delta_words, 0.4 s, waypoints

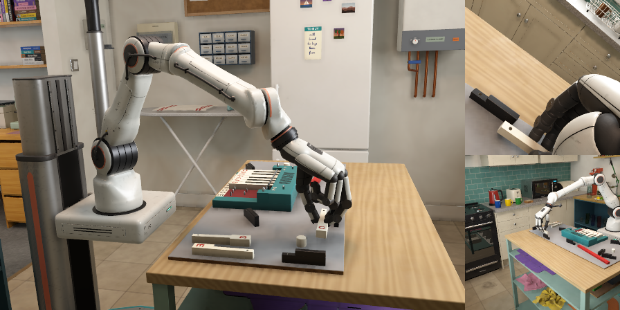R 195 380 980, 0 100 0, 97 0 -26, 8, tips 22 53 176, 33 83 177, 8 83 177, -14 57 88, -30 57 79. Base. Camera 434, -1 22 97, 100 3 0

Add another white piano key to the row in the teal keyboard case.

R left 24 up 52 away 45 cw 14 close 8t501509497i499496498m500497499r500501494l500502496 B500500500
